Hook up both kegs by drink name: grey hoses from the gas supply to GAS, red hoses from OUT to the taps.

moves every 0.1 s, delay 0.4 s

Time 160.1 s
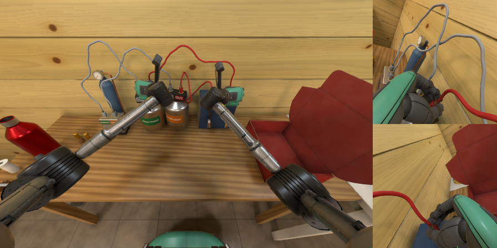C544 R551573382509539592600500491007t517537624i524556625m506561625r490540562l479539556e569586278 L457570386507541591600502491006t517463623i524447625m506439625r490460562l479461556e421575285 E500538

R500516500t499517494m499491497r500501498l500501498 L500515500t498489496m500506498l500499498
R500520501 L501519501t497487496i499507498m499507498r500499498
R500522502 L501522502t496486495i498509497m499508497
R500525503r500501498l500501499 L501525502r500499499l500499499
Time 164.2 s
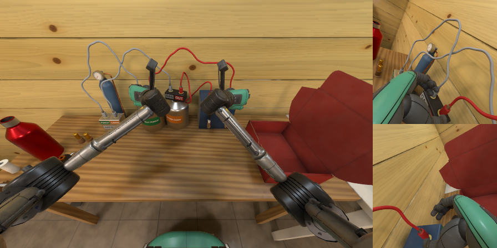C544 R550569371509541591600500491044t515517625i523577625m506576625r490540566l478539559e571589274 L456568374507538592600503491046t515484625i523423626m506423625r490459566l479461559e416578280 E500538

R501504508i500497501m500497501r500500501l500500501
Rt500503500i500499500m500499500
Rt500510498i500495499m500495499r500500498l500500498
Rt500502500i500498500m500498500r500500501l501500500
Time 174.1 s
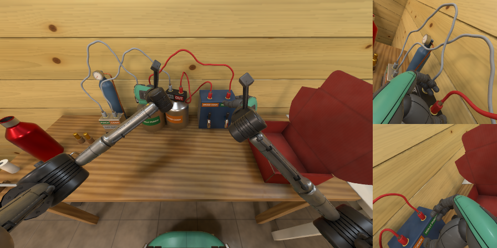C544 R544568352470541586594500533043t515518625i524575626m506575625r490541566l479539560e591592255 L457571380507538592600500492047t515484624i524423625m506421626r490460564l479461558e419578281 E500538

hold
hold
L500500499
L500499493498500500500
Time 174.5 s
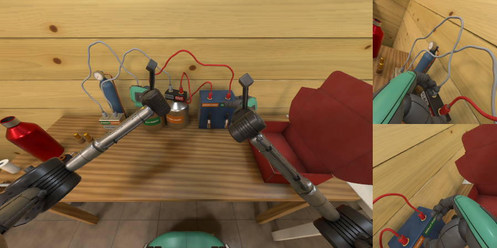C544 R544568352470541586594500533043t515518625i524575626m506575625r490541566l479539560e591592255 L456569374507538592600500492046t515484624i524423625m506423626r490460566l478461560e416579280 E500538

L500497484495500500500
L500494472492500501500
L500493464490500501500e493498498
L499493464490500501500
L502493469491501501500e506509496
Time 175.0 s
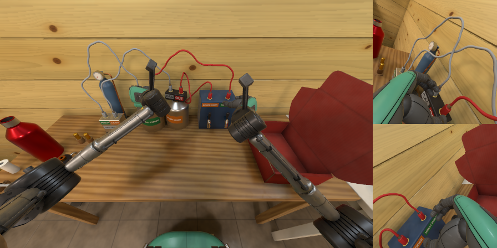C544 R544568352470541586594500533043t515518625i524575626m506575625r490541566l479539560e591592255 L456569373507539592600500492046t515484624i524423625m506423626r490460566l478461560e416579280 E500538

L501494473492500500500e533535484
L499496478493499500500e544541479
L496499484494499500500e536530482
L498499492e519514491
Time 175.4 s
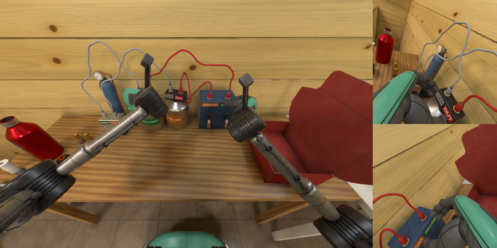C544 R544568352470541586594500533043t515518625i524575626m506575625r490541566l479539560e591592255 L456566358507551585600500492046t515484624i524423625m506423626r490460566l478461560e414580278 E500538

hold
L500500500
hold
hold
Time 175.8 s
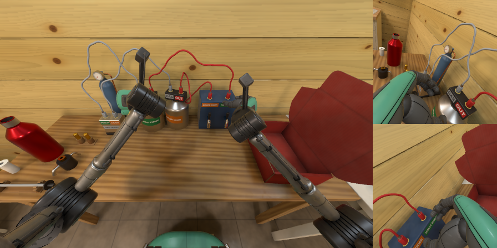C544 R543568352470541586594500533043t515518625i524575626m506575625r490541566l479539560e590593256 L456565350507560580600500491046t515484624i524423625m506423626r490460566l478461560e428593271 E500538

hold
hold
hold
hold
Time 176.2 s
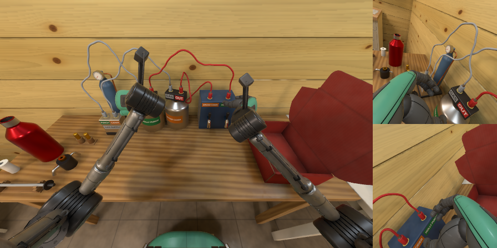C544 R544568352470541586594500533043t515518625i524575626m506575625r490541566l479539560e591592255 L456565349507559580600500492046t515484624i524423625m506423626r490460566l478461560e428593271 E500538

hold
hold
hold
hold
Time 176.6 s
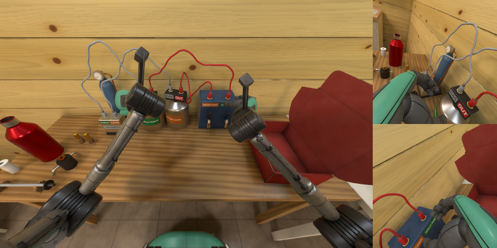C544 R544568352470541586594500533043t515518625i524575626m506575625r490541566l479539560e591592255 L456565350507559580600500492046t515484624i524423625m506423626r490460566l478461560e428593271 E500538

hold
hold
hold
hold
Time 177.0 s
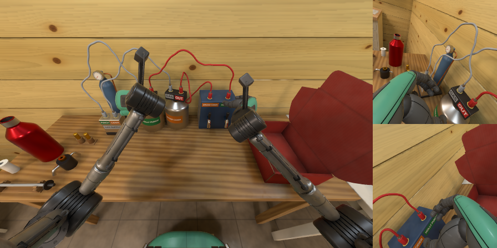C544 R544568352470541586594500533043t515518625i524575626m506575625r490541566l479539560e591592255 L456565350507559580600500492046t515484624i524423625m506423626r490460566l478461560e428593271 E500538

done
